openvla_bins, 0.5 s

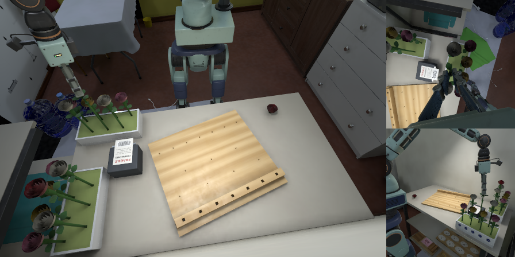R -397 -133 614, -10 61 79, -56 -69 46, 13. Base. Camera 1524, -5 -53 -85

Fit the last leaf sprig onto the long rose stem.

127 142 144 128 128 128 22 128 128 128
